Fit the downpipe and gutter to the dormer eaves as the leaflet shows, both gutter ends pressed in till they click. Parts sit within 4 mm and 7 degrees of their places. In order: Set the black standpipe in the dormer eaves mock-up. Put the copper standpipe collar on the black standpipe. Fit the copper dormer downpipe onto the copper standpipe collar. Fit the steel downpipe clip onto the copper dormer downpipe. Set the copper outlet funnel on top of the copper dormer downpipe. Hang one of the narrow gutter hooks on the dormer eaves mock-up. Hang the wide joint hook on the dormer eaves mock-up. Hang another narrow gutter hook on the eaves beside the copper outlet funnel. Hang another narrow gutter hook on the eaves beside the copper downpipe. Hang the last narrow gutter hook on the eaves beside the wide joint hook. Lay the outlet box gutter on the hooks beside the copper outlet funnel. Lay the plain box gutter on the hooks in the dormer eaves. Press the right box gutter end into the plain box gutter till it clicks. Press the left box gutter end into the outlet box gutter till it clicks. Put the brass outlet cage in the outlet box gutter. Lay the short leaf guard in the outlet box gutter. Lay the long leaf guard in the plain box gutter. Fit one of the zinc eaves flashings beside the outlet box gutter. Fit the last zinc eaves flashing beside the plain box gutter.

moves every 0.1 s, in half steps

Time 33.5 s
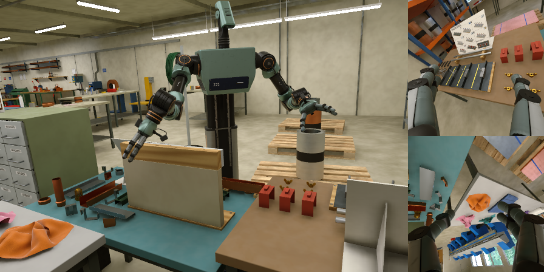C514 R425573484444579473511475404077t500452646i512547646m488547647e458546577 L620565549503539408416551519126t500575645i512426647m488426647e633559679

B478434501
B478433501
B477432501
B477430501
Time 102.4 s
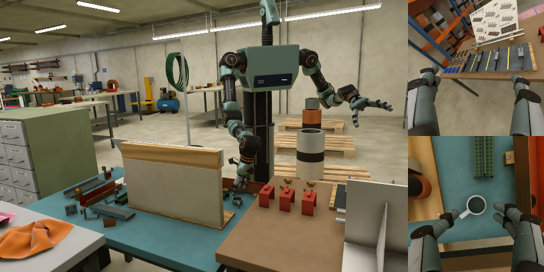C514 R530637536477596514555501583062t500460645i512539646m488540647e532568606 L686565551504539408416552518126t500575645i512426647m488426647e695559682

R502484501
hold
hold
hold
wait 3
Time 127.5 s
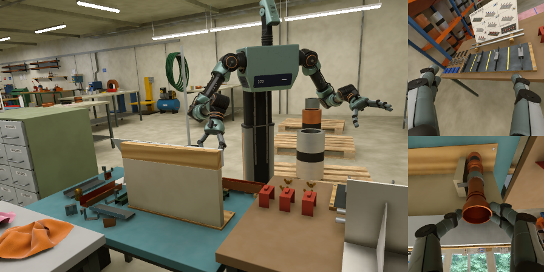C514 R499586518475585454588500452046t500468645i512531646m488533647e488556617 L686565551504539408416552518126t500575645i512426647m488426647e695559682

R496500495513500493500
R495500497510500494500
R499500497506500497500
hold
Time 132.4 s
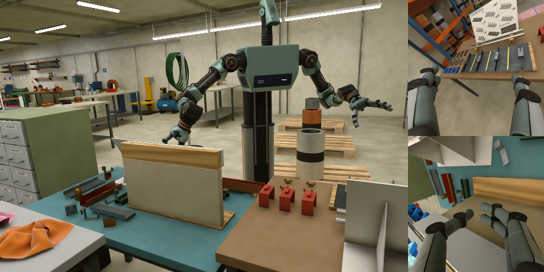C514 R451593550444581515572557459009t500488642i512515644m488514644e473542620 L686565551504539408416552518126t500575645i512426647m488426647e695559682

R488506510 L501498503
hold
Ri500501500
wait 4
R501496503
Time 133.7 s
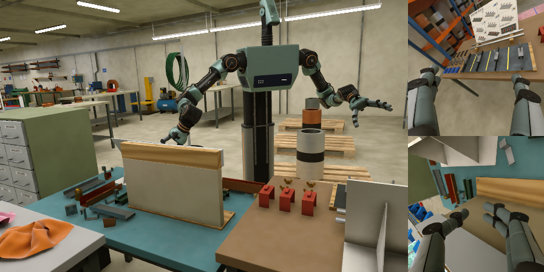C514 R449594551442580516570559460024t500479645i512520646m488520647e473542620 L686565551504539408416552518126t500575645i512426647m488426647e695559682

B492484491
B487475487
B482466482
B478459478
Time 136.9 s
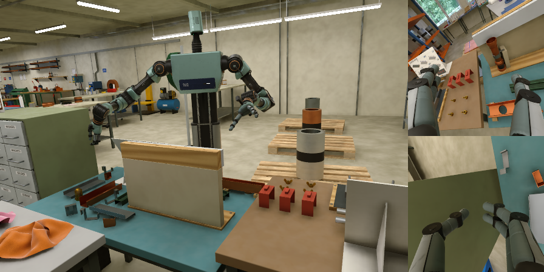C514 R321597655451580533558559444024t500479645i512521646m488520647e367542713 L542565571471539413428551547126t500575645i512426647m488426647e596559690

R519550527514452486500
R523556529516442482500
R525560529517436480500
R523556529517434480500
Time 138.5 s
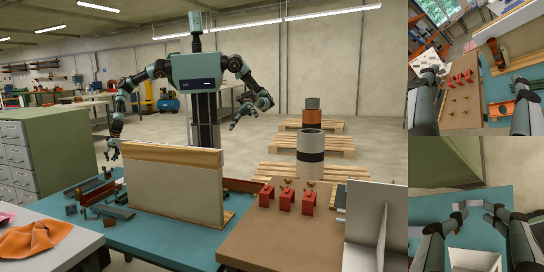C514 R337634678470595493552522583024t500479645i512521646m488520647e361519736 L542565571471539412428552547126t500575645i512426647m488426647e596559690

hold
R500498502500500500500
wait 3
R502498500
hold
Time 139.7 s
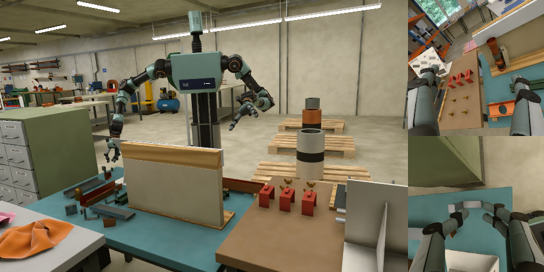C514 R337638680472596493550521584022t500480645i512520646m488519647e364524738 L542565571471539413428552547126t500575645i512426647m488426647e596559690

R497544506t500506499i500495499m500495499
R500542502t500513495i500489496m500489496
R502538500t500502500i500498500m500498500
R502532500t500507497i500494498m500494498
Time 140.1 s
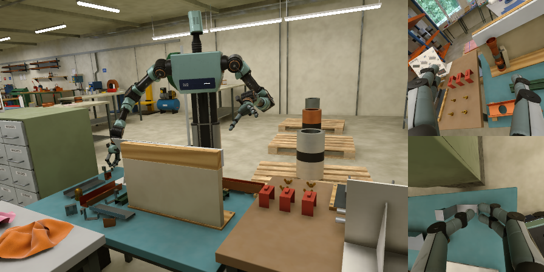C514 R336647680472596493550521584003t500490642i512512644m488510644e372538740 L542565571471539413428552547126t500575645i512426647m488426647e596559690

R502524502t500493503i500504502m500506502
R502512502
Rt500493503i500504502
R502498500
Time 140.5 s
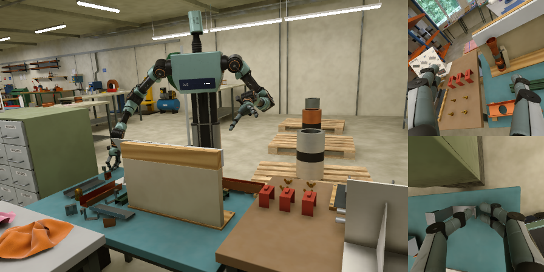C514 R336650680472596493550521584013t500484645i512515646m488515646e375541739 L542565571471539413428552547126t500575645i512426647m488426647e596559690

hold
hold
Rt500505500i500496500m500496500
hold
Rt500505500i500495500
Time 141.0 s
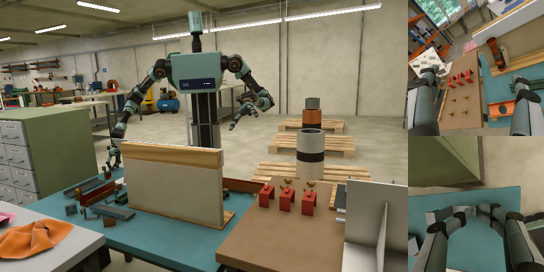C514 R336650680472596493550521584010t500486646i512513646m488514646e375541739 L542565571471539413428552547126t500575645i512426647m488426647e596559690

Rt500505500i500495500m500496500
Rt500505500i500495500m500496500
Rt500505500i500495500m500496500
Rt500505500i500495500m500496500
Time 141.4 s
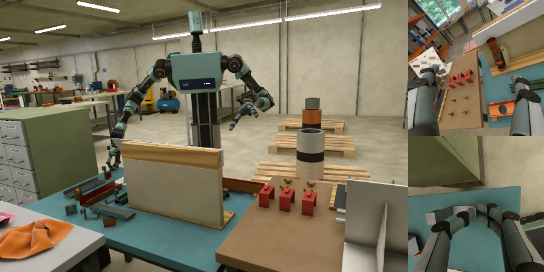C514 R336650680472596493550521584000t500491646i512508647m488510647e375541739 L542565571471539413428552547126t500575645i512426647m488426647e596559690

Rt500501500i500499500m500501500
Rt500504498i500497498m500498499
Rt500507496i500495497m500495498
R500488502
R500466500t500507497i500494498
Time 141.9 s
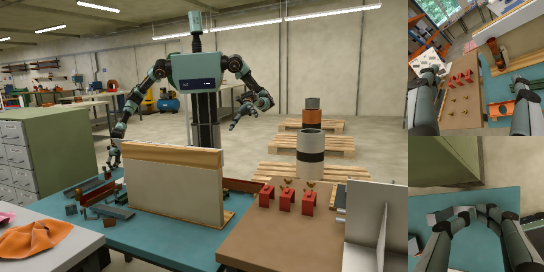C514 R336650680472596493550521584000t500492646i512508646m488509646e374541740 L542565571471539413428552547126t500575645i512426647m488426647e596559690

R500454500i500495498
R500458500
R502472502
hold
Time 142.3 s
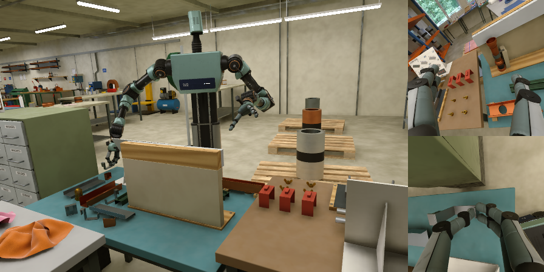C514 R336642680471596493550521584000t500492646i512507646m488509647e368531740 L542565571471539412428552547126t500575645i512426647m488426647e596559690

hold
hold
R492478481500506500500
R483456458502512500500
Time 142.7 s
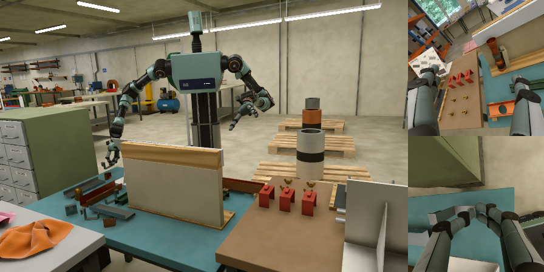C514 R336640679472596494551521583000t500492646i512507646m488509647e367530739 L542564571471539412428552547126t500575645i512426647m488426647e596559690

R474432434504518500500
R471422426504520500500
R470410418502520500500
R471408424500520502500
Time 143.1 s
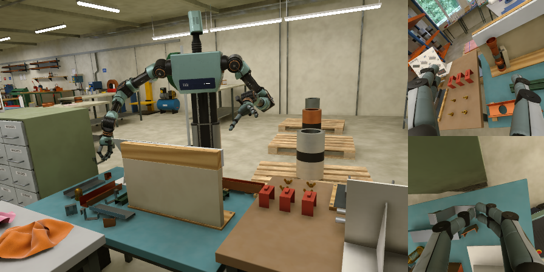C514 R330625664471596500562519576000t500492646i512507646m488509647e361525729 L542565571471539413428552547126t500575645i512426647m488426647e596559690

R469400426498520504500
R470400432498522504500
R473406440496522503500
R476414447494520503500
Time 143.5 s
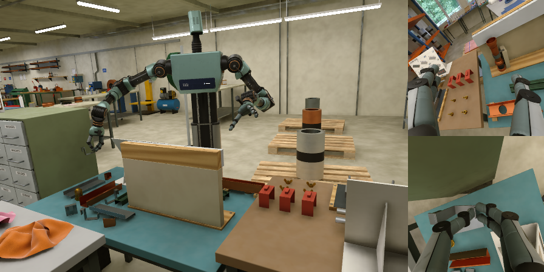C514 R323605649470595503573521565000t500492646i512507646m488509647e357522721 L542565571471539412428552547126t500575645i512426647m488426647e596559690

R482434464494516501500
R491454477494512501500
R497476490
hold
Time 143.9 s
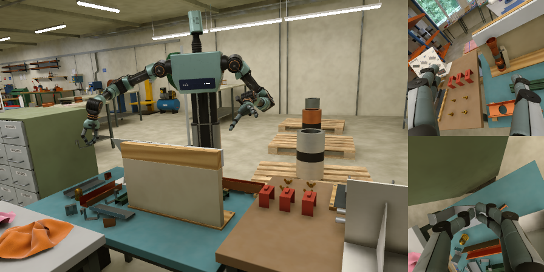C514 R321596644469595502578524558000t500492646i512507646m488509647e356520718 L542565571471539413428552547126t500575645i512426647m488426647e596559690

hold
hold
B501503504
B505513515
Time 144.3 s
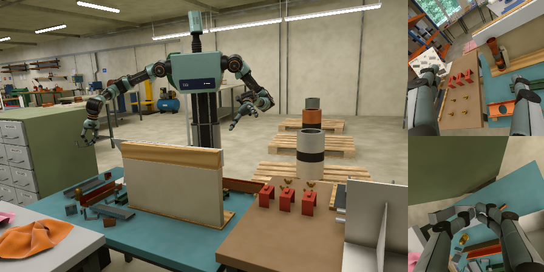C514 R321596643469595502578524558000t500492646i512507646m488509647e356520717 L542564571472539412428552546126t500575645i512426647m488426647e597559690

B509528531
B514542547
B516552559
B518557565
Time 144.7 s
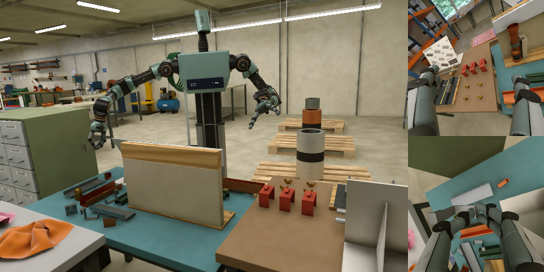C514 R345596615469595498570524567000t500492646i512507646m488509647e371520693 L574564571483539410423552537126t500575645i512426647m488426647e614559696

R504494501i500496499m500494498 B517557565
B517554562
B514545551
B510533538
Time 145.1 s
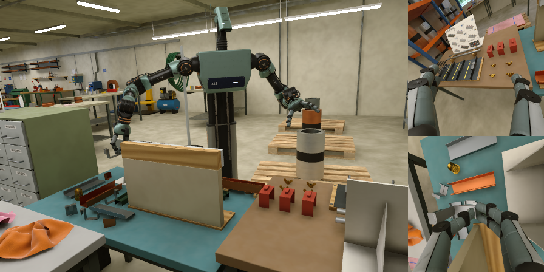C514 R387595581469595493557524578000t500492646i512507647m488509647e398520663 L620565577498539408417551523126t500575645i512426647m488426647e636559707

B505518522
hold
hold
hold
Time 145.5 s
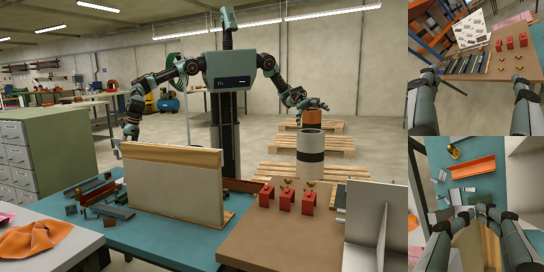C514 R396595575470595492554524581000t500492646i512507647m488509647e404520657 L629565581502539408417551520126t500575645i512426647m488426647e640559711

hold
hold
hold
hold
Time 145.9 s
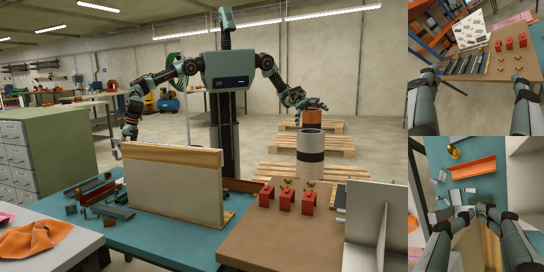C514 R395595575470595492554524580000t500492646i512507647m488509647e404520657 L628565580502539408417551520126t500575645i512426647m488426647e640559711

hold
hold
hold
R518478504502502501500
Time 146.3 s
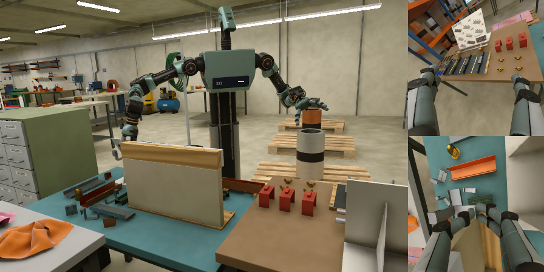C514 R395596575470595492554524580000t500491646i512507647m488509647e404520657 L628564580502539408417552520126t500575645i512426647m488426647e640559711

R538456505503502499500
R554436509505504498500
R563428513510504498500
R566434515508506497500
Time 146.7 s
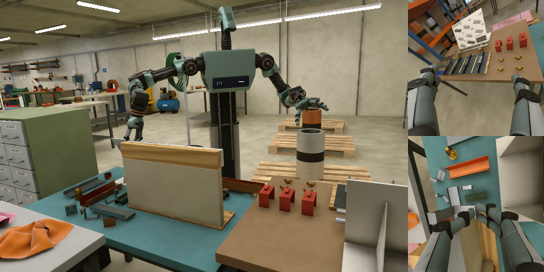C514 R405585577470595496556521580000t500491646i512507647m488509647e403513655 L628565580502539408417552520126t500575645i512426647m488426647e640559711

R570444512
R563454500496498498500
R555458483491490500500
R538468468491488500500
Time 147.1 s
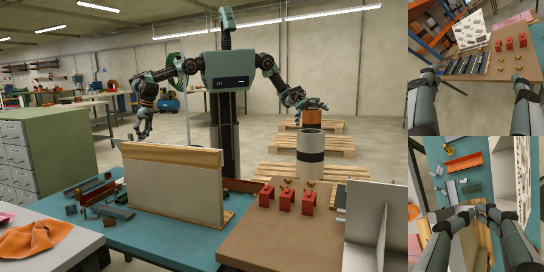C514 R418575576471596495555521580000t500491646i512507647m488509647e404517653 L628565580502539408417552520126t500575645i512426647m488426647e640559711

R523486462492488498500
R506504470
R498512481
hold
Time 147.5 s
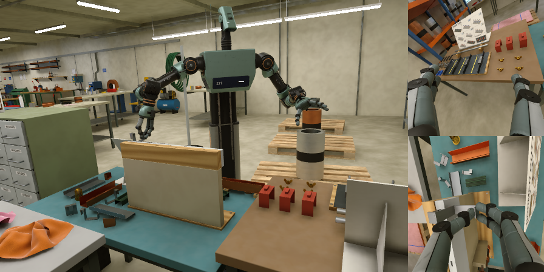C514 R420574569473596490551523583000t500491646i512507647m488509647e410530650 L628565580502539408417552520126t500575645i512426647m488426647e640559711

hold
hold
hold
hold
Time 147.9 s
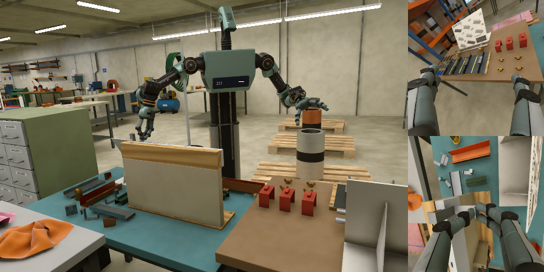C514 R420575569473596490551523582000t500491646i512507647m488509647e411530649 L628565580502539408417552520126t500575645i512426647m488426647e640559711

hold
hold
R497504496501496503500
R496508491501494503500
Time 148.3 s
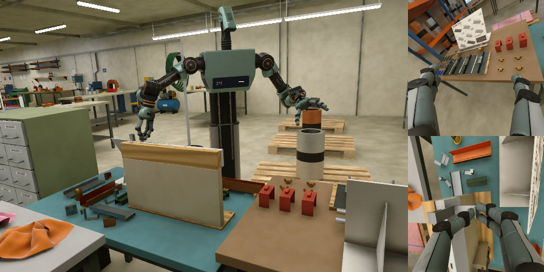C514 R420576568472595490550523584000t500491646i512507647m488509647e411532649 L628565580502539408417552520126t500575645i512426647m488426647e640559711

R497510492501496503500
R499510497
R500508500
hold
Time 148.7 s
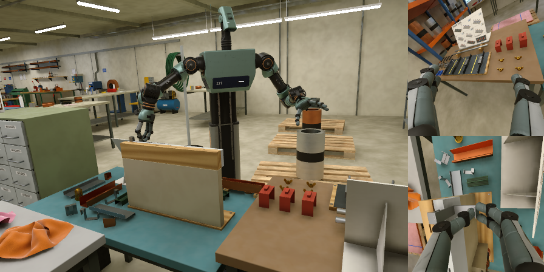C514 R419578567471595490549523584000t500492646i512508647m488509647e414535648 L628565580502539408417552520126t500575645i512426647m488426647e640559711

R500500500
R500502500
R502504501497500501500
R501504503
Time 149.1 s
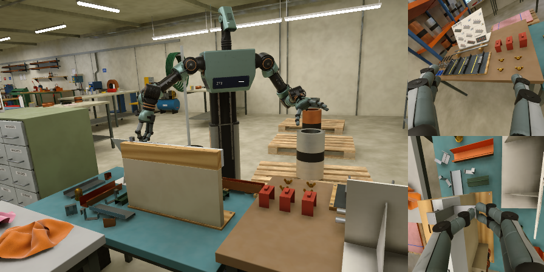C514 R419579567471595489549524584000t500492646i512508647m488509647e414536648 L628565580502539408417552520126t500575645i512426647m488426647e640559711

R501502503497498501500
hold
R501498503
hold
hold
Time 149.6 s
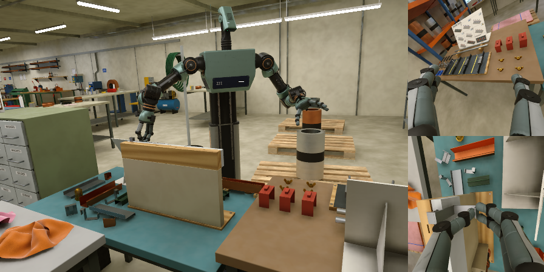C514 R419579567471595488548525584000t500492646i512508647m488509647e414536649 L628565580502539408417552520126t500575645i512426647m488426647e640559711

R499504502503500499500
R499512502505500498500
R501514503
R501514503
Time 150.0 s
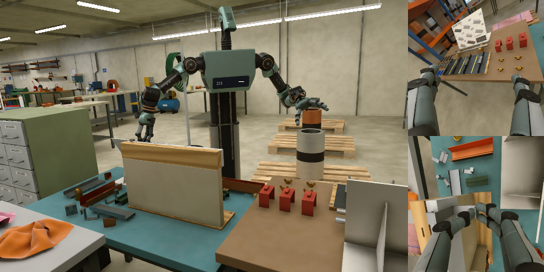C514 R419582567472595491548523585000t500492646i512508647m488509647e416538648 L628565580502539408417552520126t500575645i512426647m488426647e640559711

R501510503499500502500
R501508503496500503500
hold
hold
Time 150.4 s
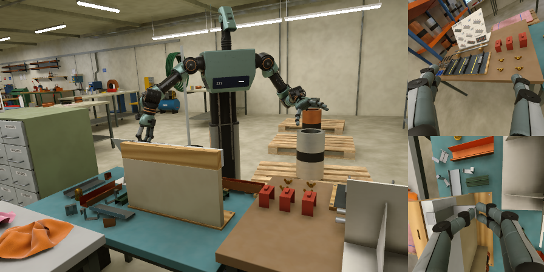C514 R419584567471595489548524584000t500491646i512508647m488509647e416539649 L628565580502539408417552520126t500575645i512426647m488426647e640559711

hold
Rt500505498i500497499m500496498
R501498503t500502499i500499499m500498499
Rt500499500i500501500m500501500
Rt500498500i500502500m500502500
Rt500497500i500503500m500504500
Rt500496500i500505500m500505500
Rt500491500i500508500m500508500
Rt500493500m500505500
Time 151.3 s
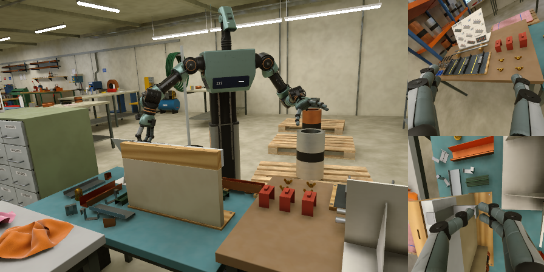C514 R419584567471595489548524584010t500486646i512513647m488514647e416539649 L628565580502539408417552520126t500575645i512426647m488426647e640559711

hold
hold
R501494503
R503476504
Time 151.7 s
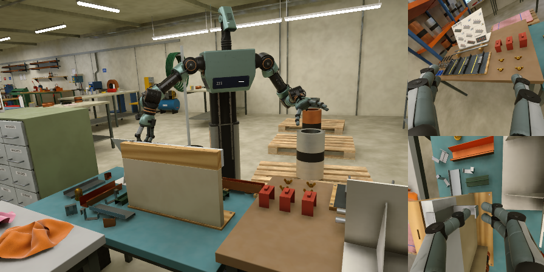C514 R419583567471595489548524584018t500482646i512517647m488517647e416539649 L628565580502539408417552520126t500575645i512426647m488426647e640559711

R506456505
R506452505
R504464504
R503480504
